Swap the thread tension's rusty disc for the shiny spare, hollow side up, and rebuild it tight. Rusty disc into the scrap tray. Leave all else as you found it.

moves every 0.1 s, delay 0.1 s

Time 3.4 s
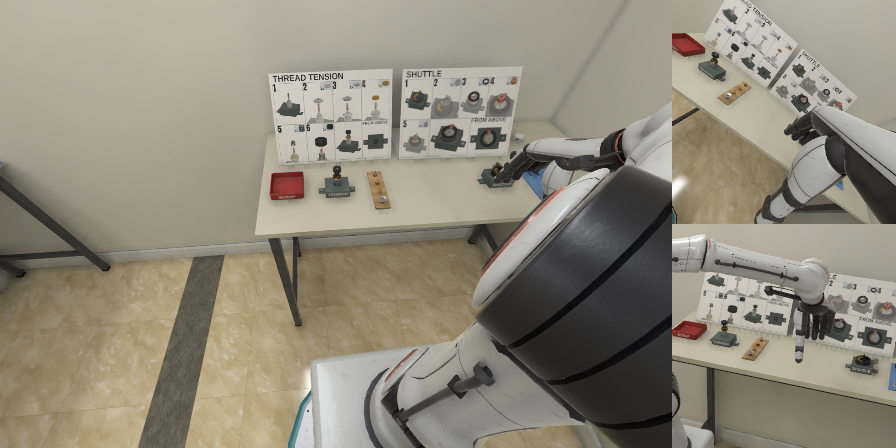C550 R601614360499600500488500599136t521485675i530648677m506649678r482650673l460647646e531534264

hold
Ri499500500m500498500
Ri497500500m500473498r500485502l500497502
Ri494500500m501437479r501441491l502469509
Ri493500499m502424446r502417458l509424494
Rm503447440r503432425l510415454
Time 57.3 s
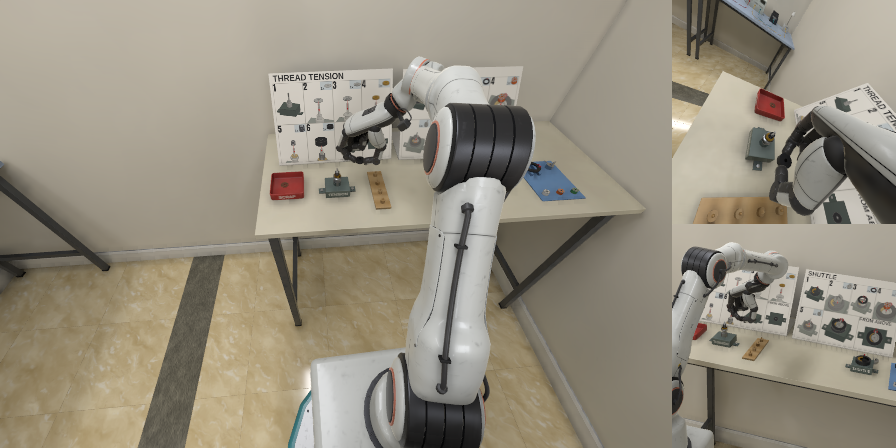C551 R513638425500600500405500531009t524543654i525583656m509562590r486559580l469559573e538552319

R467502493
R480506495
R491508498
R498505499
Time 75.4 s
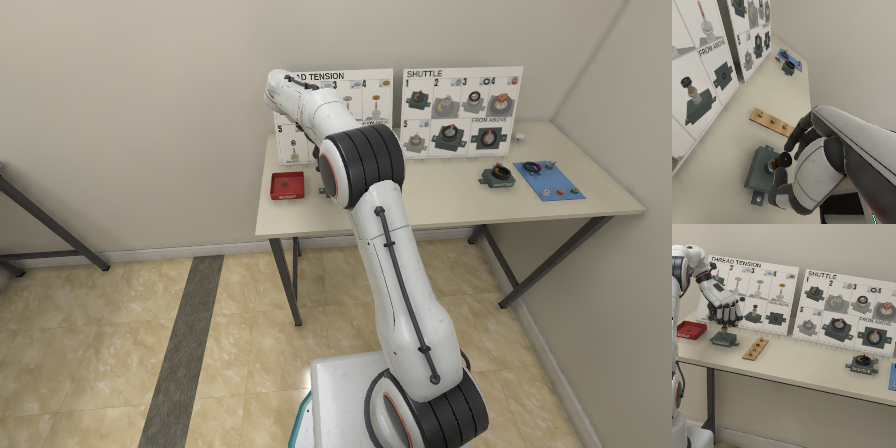C551 R499646420500600499600500495018t524539654i524595656m509562605r486558591l470556584e507562324

Ri500495500
Rt500503500i500495500
Ri500495500
Rt501502500i501495500
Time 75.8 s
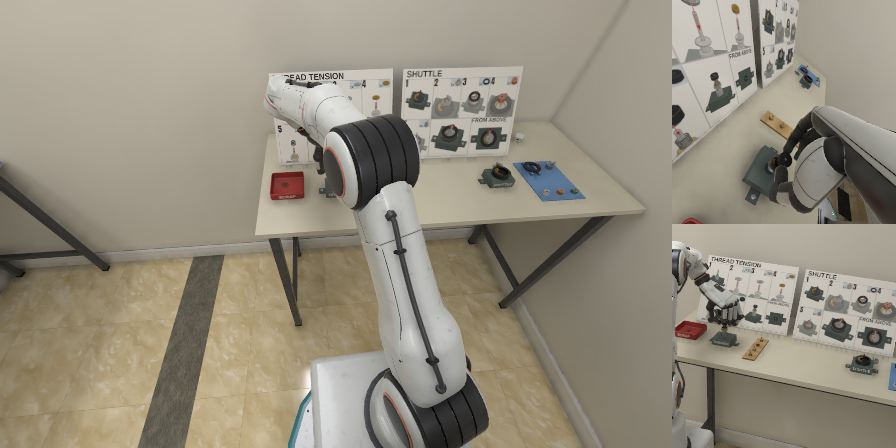C551 R499646420500600500599500512011t524543655i525590657m509562605r486557594l469555585e509557320

Rt500497500i501495500
Rt500501499i500497498l501500499
Rt501506498i501494497m500500497r500501497l501501497
R500499499t501510496i501491495m500500495r500500496l501501496
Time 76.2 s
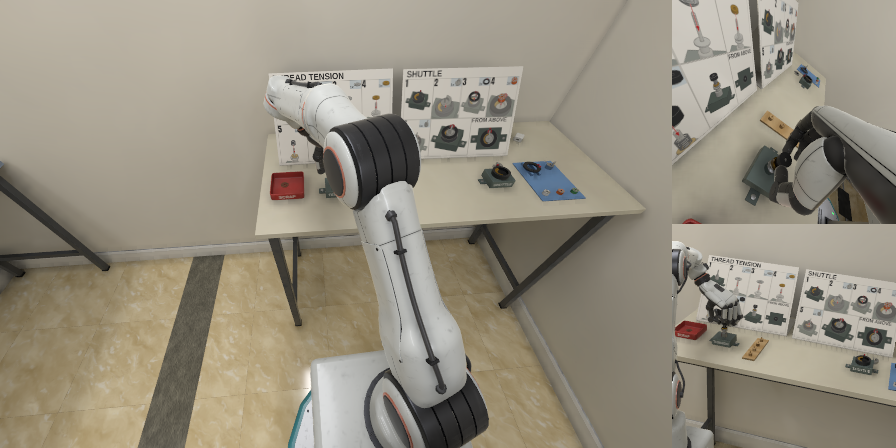C551 R499646420500600500599500512010t524543654i525586657m509562605r486557594l470556585e509557319

Ri502491495r500500496l501501496
Rt501510496i502489495m500500495r500500496l501501496
Rt501510497m500500496r500501496
Rm500500496r500501496l500501497
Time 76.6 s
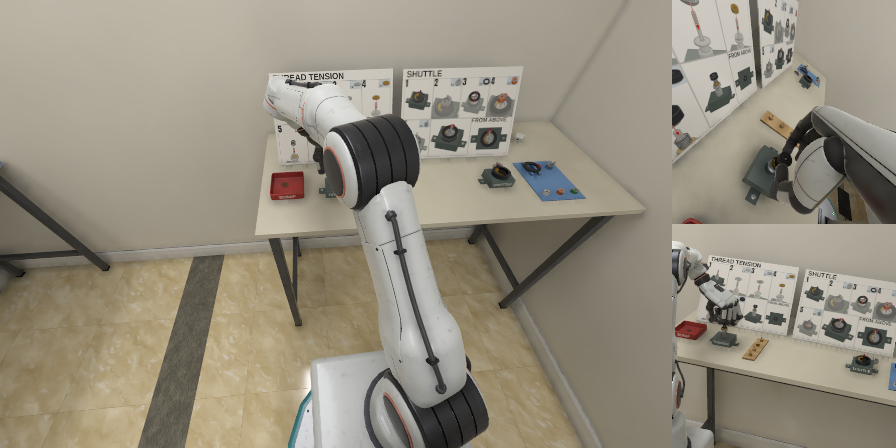C551 R499646420500600500599500512007t525545654i525585656m509562599r486557589l470557580e509557319

Rm500500496r500501496l500500497
R500498499500505500500m500500496r500501496l500501497
R500498499500519500500m500500496r500501496l500501497
R500499499500531500500m500501496l500501497
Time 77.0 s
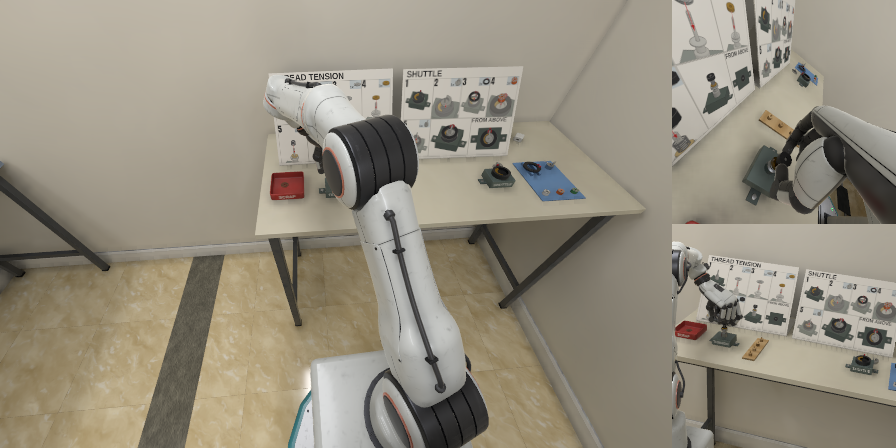C551 R499646420500600500600500509007t524545654i525586656m509562594r486558583l470558576e508558320

R500499499500535500500r499502498l500501497
R499499498499532501500
R499500498499520501500t506510496m500501499r499502499
hold
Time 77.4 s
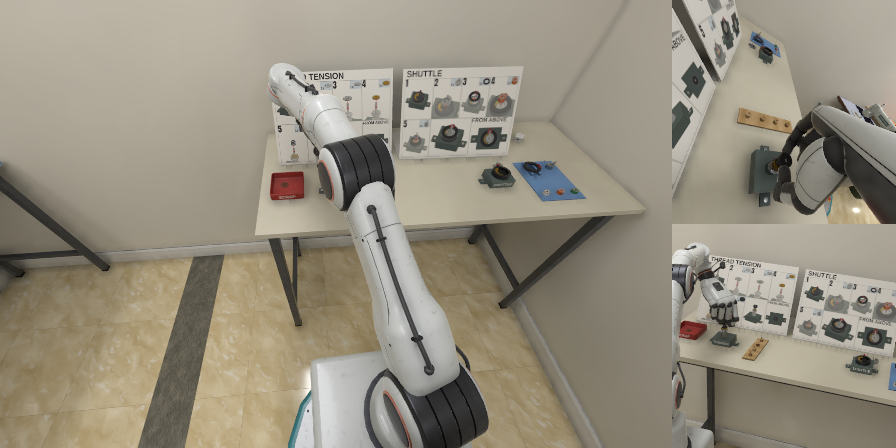C551 R499646420500600500593500463008t519545654i526585657m509563590r486560580l469559572e506571332

hold
hold
R500499498500501500500t507508497i501492497r500501499
R500498498t502503499i500497499r500500499
R500497498t500499500i500501500r500499500
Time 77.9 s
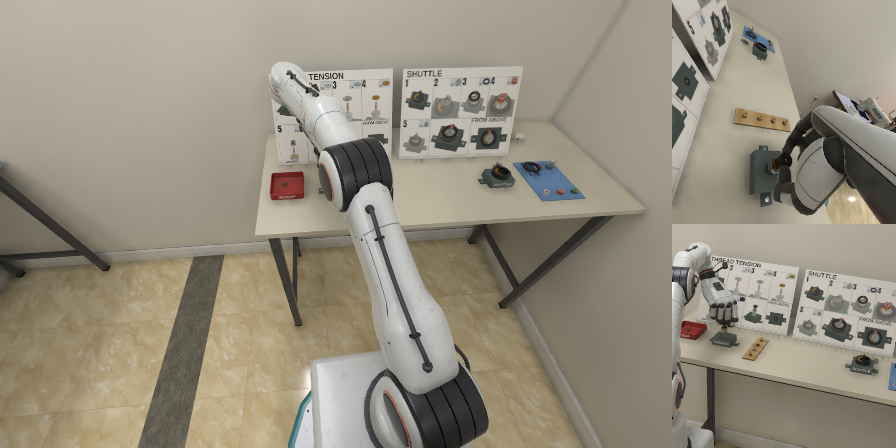C551 R499646420500600500590500457008t519544654i526586657m509564589r485561580l469560572e505574334

R500497498t500499500i500501500r500500501
R500497498t500498500i500501500
R501496499500499500500t500497500i500501499
R502491499500494500500t501494500i499506499m500499503r500499502l500499502
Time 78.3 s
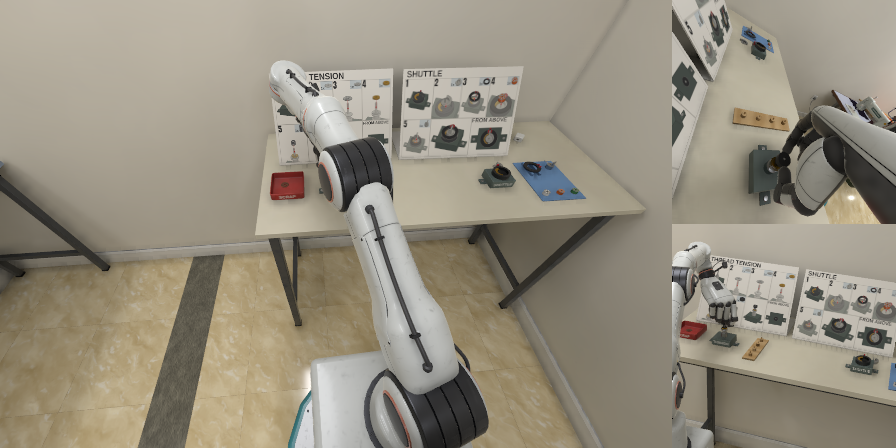C551 R498645420500600500590500457012t518543654i525589657m509564589r486560580l469560572e506574334

R503484498500488500500t502490500i498512498m500499508r500497504
R506474495500485500500t500487508i497516506m500499508r500496506l501497507
R510466493500485500500t499487516i497516517m500500509r500498509l501498504
R518460489500485500500t501487519i499510519m500500508l501498507
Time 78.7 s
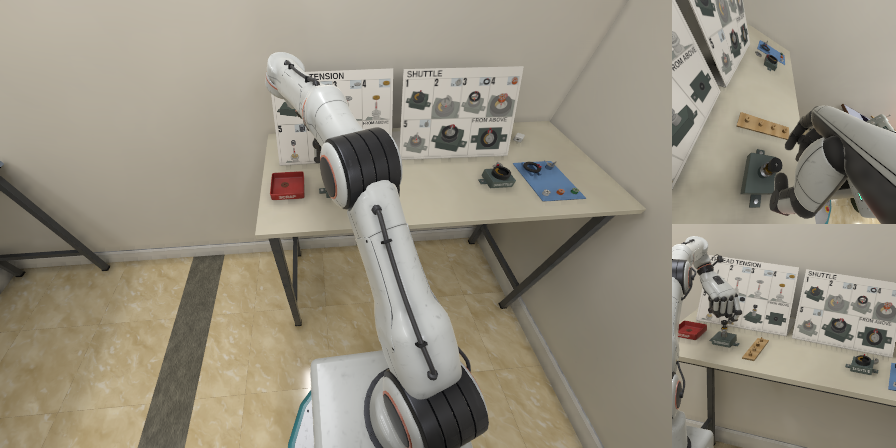C551 R500637419499600500597500474031t519530660i523604661m509562597r486557586l469557577e507567329

R525461484500485499500t504488513i500505511r500501505l501499506
R530464480501485499500t502493506i500506505m500500503r500500503l501499505
R533468478500485500500t501497502r500500502
R532474479500485500500t502499500m500500501l500500501
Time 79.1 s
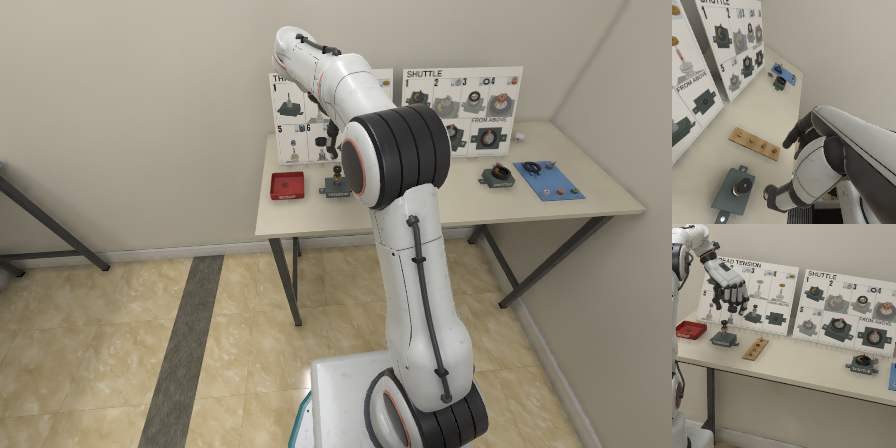C551 R509622414500600500600500495050t522516676i522614677m509562604r486557593l470555583e514551314

R527480482500485499500
R519485487500485499500t499499500
R511490492500487499500t498500500
R506495496500492499500
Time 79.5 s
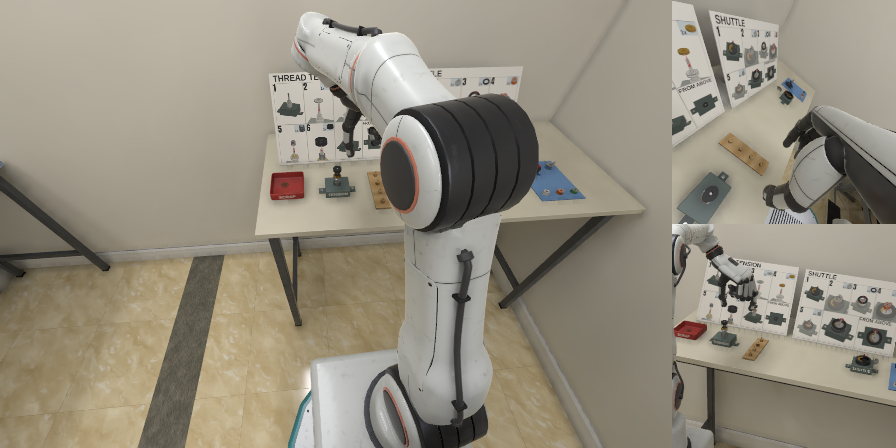C550 R521613406499600500598501521053t522515677i521617678m509562605r486557593l469555584e523541298

R502498498
hold
hold
hold
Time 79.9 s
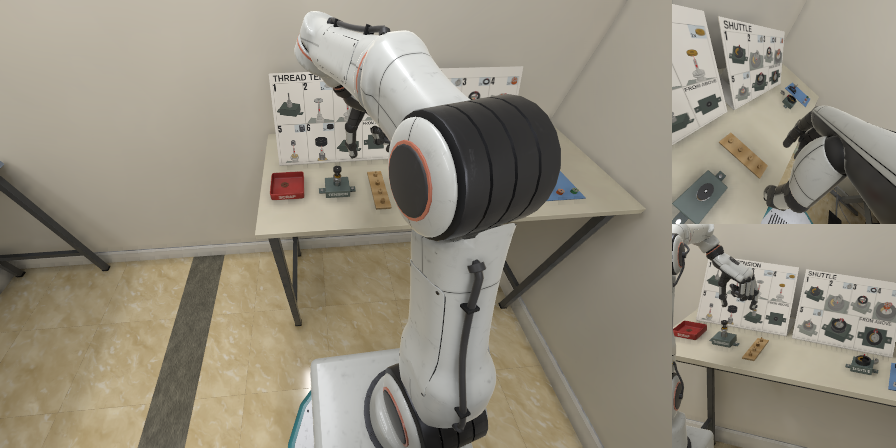C550 R522612406500600500597500525052t522516677i521617678m509562605r486557593l469555584e524539294

hold
hold
hold
hold
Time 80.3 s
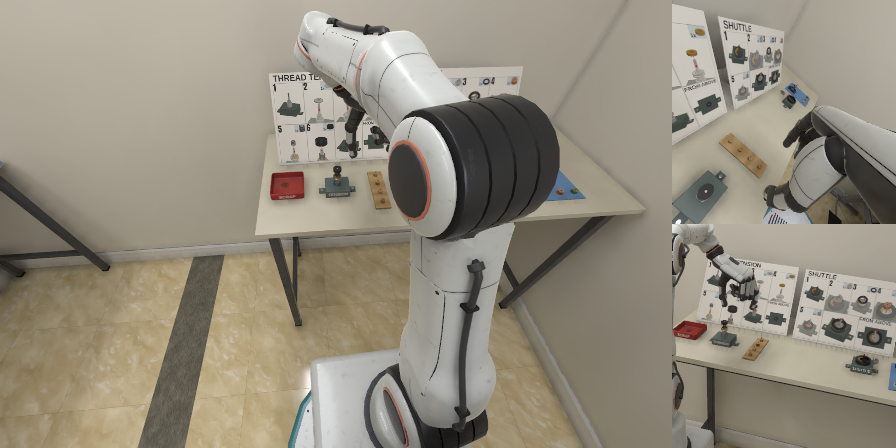C550 R522612406500600500597500525052t522516677i521617678m509562605r486557593l469555584e524539294

hold
hold
hold
hold
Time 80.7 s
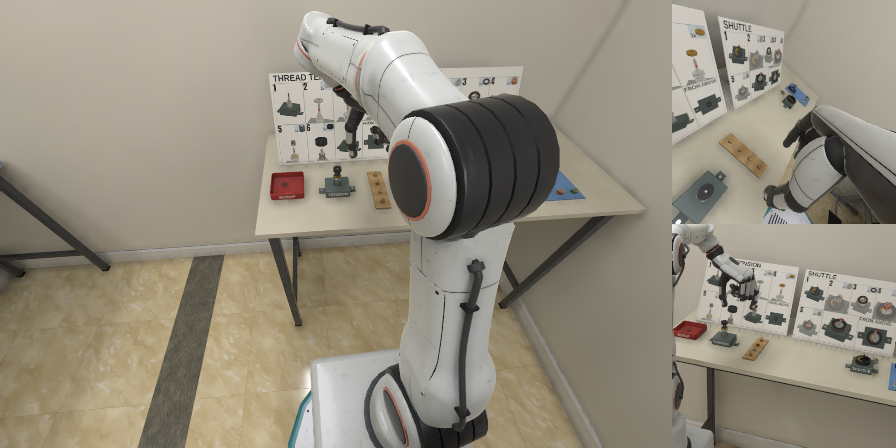C550 R522612406500600500597500525052t522516677i521617678m509562605r486557593l469555584e524539294

done
